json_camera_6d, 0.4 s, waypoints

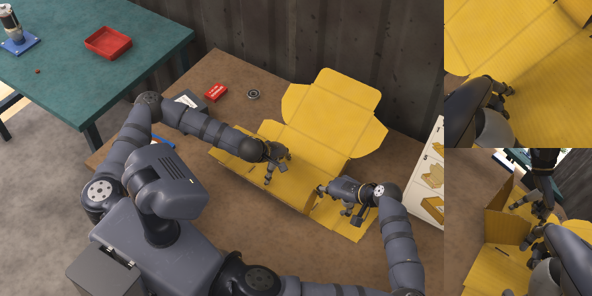R 319 164 1558, -9 50 86, -74 -62 28, 42, tips 15 8 117, 15 85 118, 7 44 74, -10 40 66, -21 39 59. L 177 68 1688, 10 63 77, -65 63 -43, 71, tips 15 11 123, 15 -106 124, 7 -43 74, -9 -40 66, -21 -39 59. Base. Camera 1370, -9 -63 -77
{"right": {"position": [0.319, 0.164, 1.558], "rotation": [-0.671, 0.610, -0.422, -0.736, -0.618, 0.277], "gripper": 0.042, "thumb": [0.015, 0.008, 0.117], "index": [0.015, 0.085, 0.118], "middle": [0.007, 0.044, 0.074], "ring": [-0.010, 0.040, 0.066], "little": [-0.021, 0.039, 0.059]}, "left": {"position": [0.177, 0.068, 1.688], "rotation": [0.756, 0.452, -0.473, -0.646, 0.629, -0.432], "gripper": 0.071, "thumb": [0.015, 0.011, 0.123], "index": [0.015, -0.106, 0.124], "middle": [0.007, -0.043, 0.074], "ring": [-0.009, -0.040, 0.066], "little": [-0.021, -0.039, 0.059]}, "base": [0.000, 0.000, 0.000]}

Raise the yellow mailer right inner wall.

{"right": {"position": [0.395, 0.181, 1.533], "rotation": [-0.661, 0.617, -0.427, -0.749, -0.579, 0.323], "gripper": 0.042, "thumb": [0.014, 0.008, 0.117], "index": [0.015, 0.085, 0.118], "middle": [0.006, 0.044, 0.075], "ring": [-0.010, 0.040, 0.066], "little": [-0.021, 0.039, 0.059]}, "left": {"position": [0.178, 0.080, 1.702], "rotation": [0.762, 0.452, -0.464, -0.637, 0.649, -0.415], "gripper": 0.056, "thumb": [0.024, -0.001, 0.126], "index": [0.016, -0.110, 0.121], "middle": [0.007, -0.043, 0.074], "ring": [-0.009, -0.040, 0.066], "little": [-0.021, -0.039, 0.060]}, "base": [0.000, 0.000, 0.000]}
